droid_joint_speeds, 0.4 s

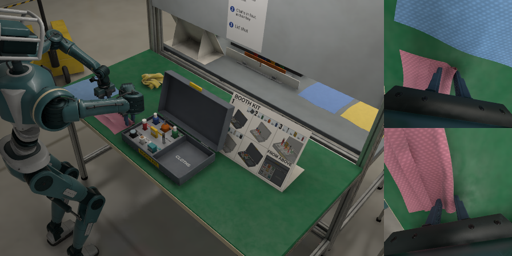R joints 85 29 -110 92 -93 69 -26, 455 -118 813, -5 1 -100, 100 0 -5, 30. L joints 92 23 -120 90 -86 62 -23, 456 101 813, -4 1 -100, 100 3 -4, 29. Torso joints 393. Base. Camera -400 -1443 2094, 54 54 -65, 71 -70 1

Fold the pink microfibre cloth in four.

[0.00, 0.00, -0.01, 0.04, -0.01, 0.00, 0.03, 0.82, 0.03, 0.00, -0.05, 0.04, 0.02, -0.05, 0.03, 0.82, 0.001, 0.000, 0.000, 0.000]
